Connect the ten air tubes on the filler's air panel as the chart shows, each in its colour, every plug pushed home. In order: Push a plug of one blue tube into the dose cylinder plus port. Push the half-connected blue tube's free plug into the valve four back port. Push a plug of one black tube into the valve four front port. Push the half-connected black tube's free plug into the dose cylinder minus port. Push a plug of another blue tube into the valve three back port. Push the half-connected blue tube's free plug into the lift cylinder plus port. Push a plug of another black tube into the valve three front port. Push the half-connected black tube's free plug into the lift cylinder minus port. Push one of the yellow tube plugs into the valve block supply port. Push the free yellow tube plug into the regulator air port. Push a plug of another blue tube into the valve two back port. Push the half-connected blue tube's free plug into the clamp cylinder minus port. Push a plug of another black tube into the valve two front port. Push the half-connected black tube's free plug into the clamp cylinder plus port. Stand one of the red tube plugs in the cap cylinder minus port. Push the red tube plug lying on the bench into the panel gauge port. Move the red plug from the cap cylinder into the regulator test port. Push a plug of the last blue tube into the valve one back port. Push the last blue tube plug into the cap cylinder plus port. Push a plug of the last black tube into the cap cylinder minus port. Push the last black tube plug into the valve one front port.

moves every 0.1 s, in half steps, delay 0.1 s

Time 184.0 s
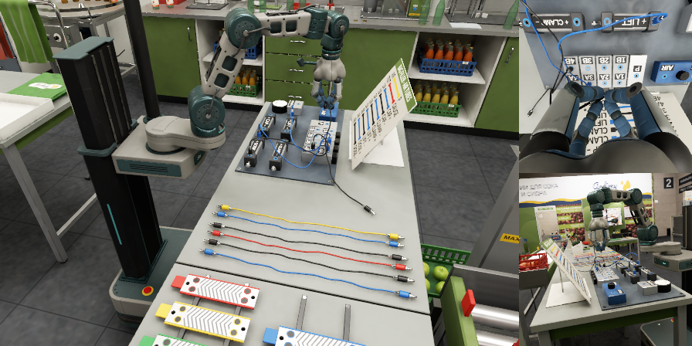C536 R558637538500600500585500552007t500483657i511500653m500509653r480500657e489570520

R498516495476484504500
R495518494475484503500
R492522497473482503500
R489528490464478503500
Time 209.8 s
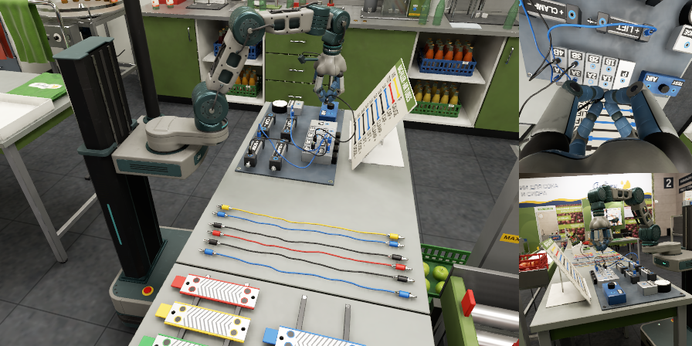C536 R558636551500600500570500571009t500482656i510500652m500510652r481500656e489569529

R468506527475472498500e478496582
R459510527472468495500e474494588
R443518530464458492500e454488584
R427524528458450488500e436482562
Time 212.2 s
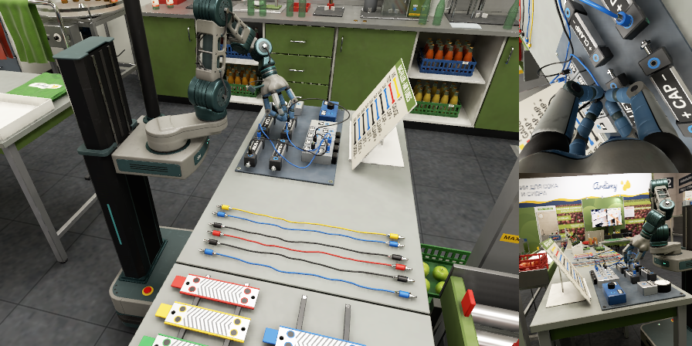C536 R523661554534581453524541588011t500482657i512500653m500512654r480500657e464563550

R499522498t500509496i494500497m500494497r515500493
R499512498t500506498i499500500m500499500r509500496
R500508500
R500506500r510500496
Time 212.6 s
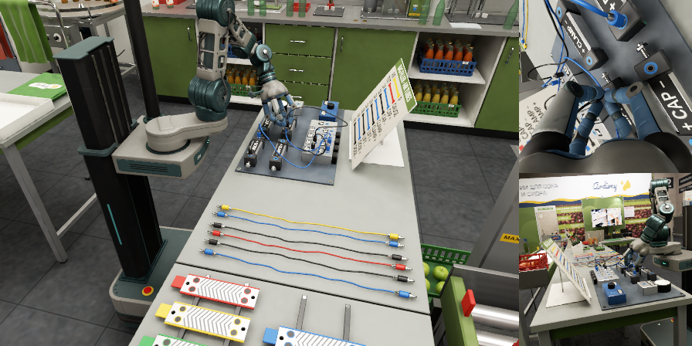C536 R522664554533581453523541588010t500482657i512500654m500511654r480500657e466563552

R500506500
R500506500
R500506500t500504498i498500499m500498499
R500504500t500504498i496500498m500496498r505500498
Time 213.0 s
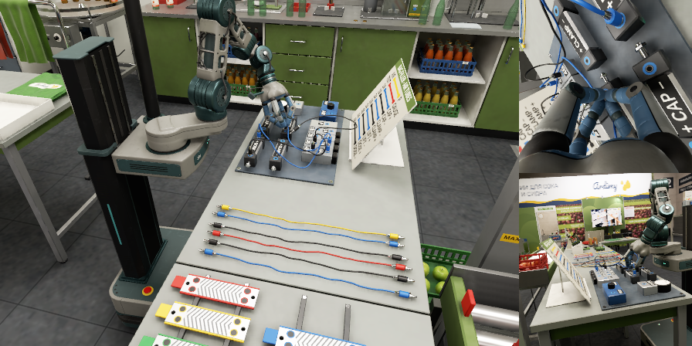C536 R523666554534582453524541588006t500487655i512500654m500512654r488500654e466563552

Rt500497502i504500503m500505503r496500503
Rt500499501i501500501m500500501r499500501
Rt500505498i493500497m500493497r507500497
Rt500498501i503500502m500503502r498500502
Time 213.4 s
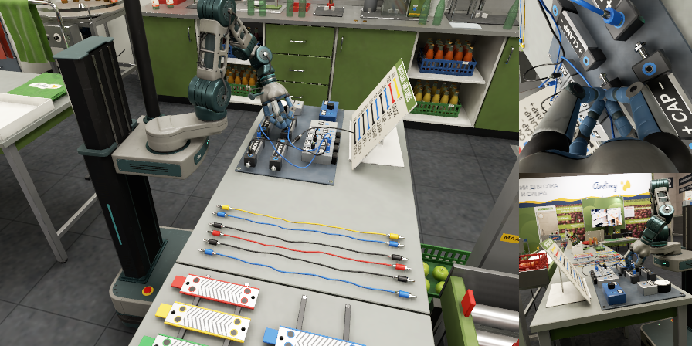C536 R523666554533582453524541588006t500487656i512500655m500512655r487500655e466563553

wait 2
Rm500502501
hold
R500498500r499500500
R499488503507500506500
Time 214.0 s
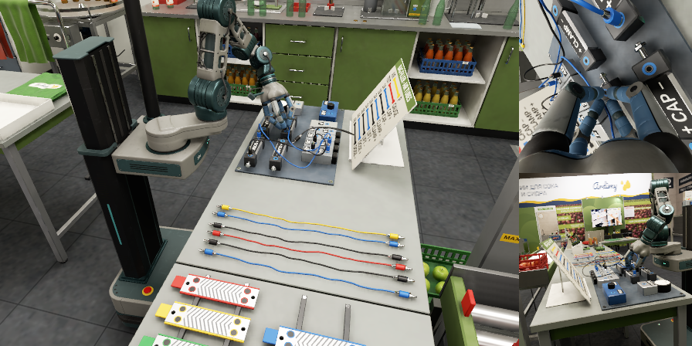C536 R523666554533582453523541588013t500484657i516500657m500516657r485500657e466563553

R500474504516500510500t500495500i505500500m500505500r495500500
R503460507524500514500t500492500i508500500m500508500r492500500
R507450510527500516500t500495500i505500500m500505500r495500500
R512444512525500517500t500493500i508500500m500508500r492500500
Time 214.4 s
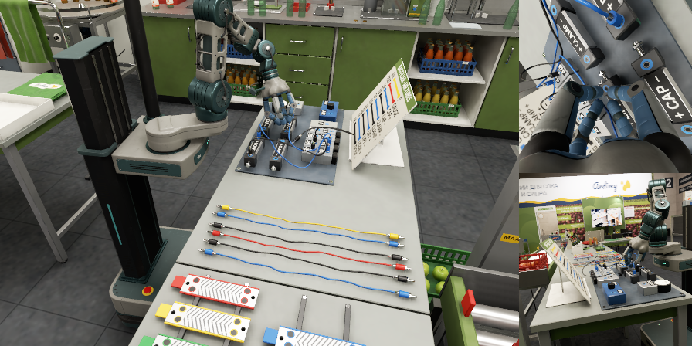C536 R522660556527589464520532593023t500479657i521500657m500521657r479500657e463561540

R514444511523500516500t500495500
R516452511519500513500
R512462508516500510500
R509478505
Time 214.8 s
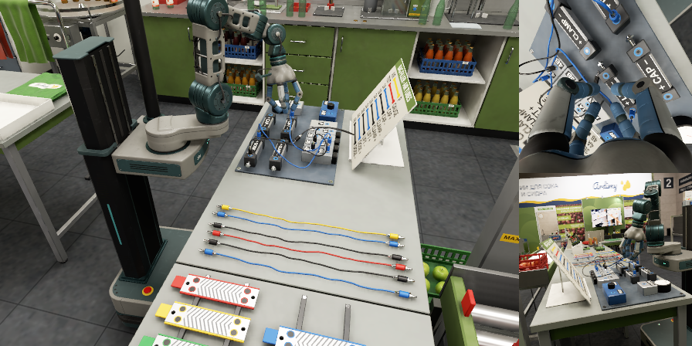C536 R525649559516596478517519597034t500473657i527500657m500527657r473500657e461561534

R503492503503500503500
hold
hold
R506488499500496500500
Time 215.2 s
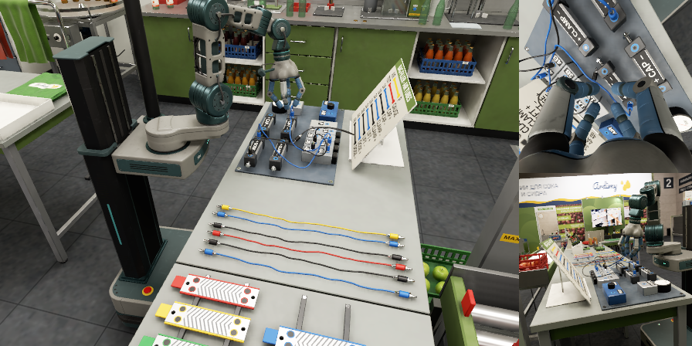C536 R526647559514597481517517597035t500473657i527500657m500527657r473500657e462561533

R513478501501488502500t500503499i495500498m500495498r505500498
R522476501502478505500t500499500i501500500m500499500r501500500
R529480500503470507500t500503499i496500498m500495498r505500498
R536484501503464507500t500499501i501500501m500501501r498500501
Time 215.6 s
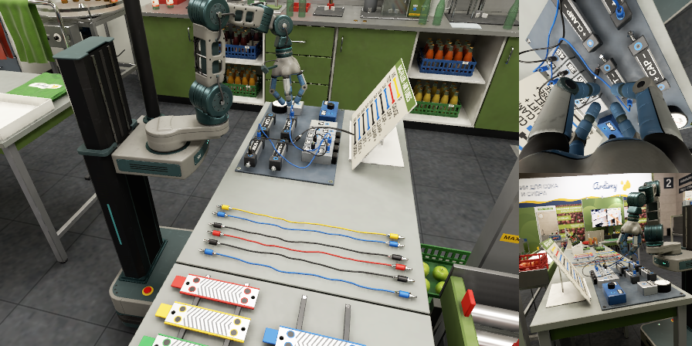C536 R529643560514598484505516599032t500474657i526500656m500525657r475500657e464561533

R541486504503464507500
R546490504503464507500
R547492503503464507500
R547494503505464506500
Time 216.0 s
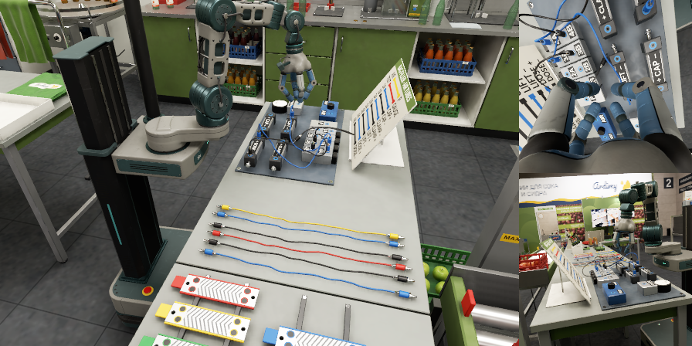C536 R538640561511599489477513596033t500473658i526500657m500525657r474500657e471563534

R547496503505464506500m500501500
R546500504505464506500
R544502505504464509500
R538504502503464507500
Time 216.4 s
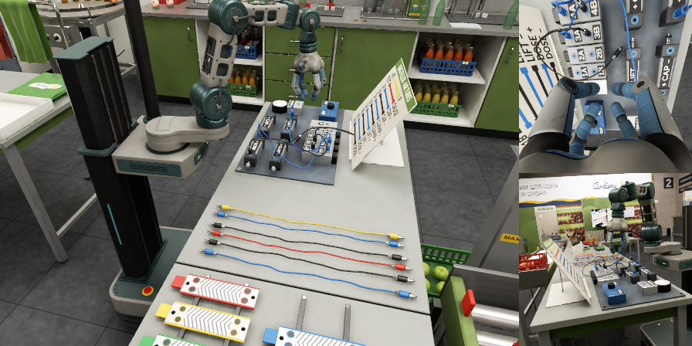C536 R548640562507600495451508587034t500473658i526500657m500526657r474500657e480565535

R536506501505464506500
R525506502505468506500
R518506501504472505500
R509506500504476505500
